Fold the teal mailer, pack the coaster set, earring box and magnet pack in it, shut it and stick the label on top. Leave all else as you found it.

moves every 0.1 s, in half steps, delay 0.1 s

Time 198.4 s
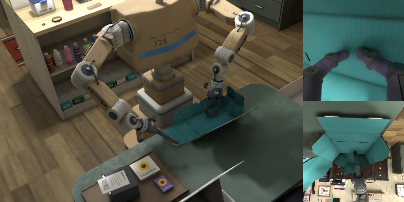C540 R493783539568562539451500587126t500398626i500601629e411702546 L548796575479592467582535546010t500512645i500486647e595706634

R548536520
R561540523
R562538525
R563530529
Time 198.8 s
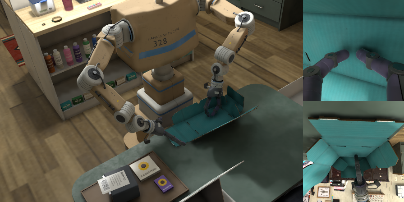C540 R502790543568562539450499587126t500398626i500601629e418707544 L548796575479592467582535546010t500512644i500486647e595706634

R563520533499500498500
R567512538
R568504540
R571500541i500501499
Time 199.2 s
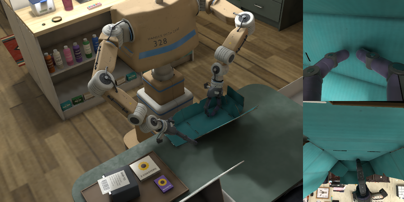C540 R517796550568561539450500587126t500398626i500601629e431714543 L548796575480592467582535546010t500512645i500486647e595706634

R564502546t500502502i500498502 Lt500525506
R541502543t500505504i500493506
R516502530i500493506
R502496514i500491507 L503520501t500520505
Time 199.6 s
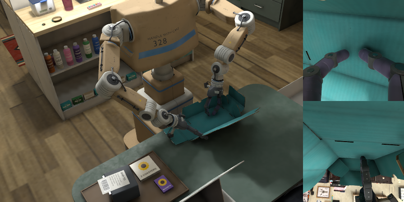C540 R527795555569562537451502587126t500398626i500603628e436715544 L549796575480593468582534547014t500516645i500486647e596705634

R502492514 Lt500519505
R502490514i500494504
R503490512 Lt500518506
R501490508t500505504i500498501 Lt500517506
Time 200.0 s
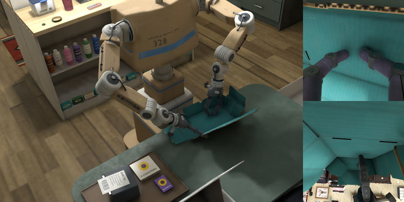C540 R527793556569562538451502587126t500399626i500598632e435714543 L549796575480593468582533547013t500516645i500486647e595705634

R501488506 Lt500516506
R501486506i500501500
R501486506 Lt500516506
R500486504t500505504i500497502
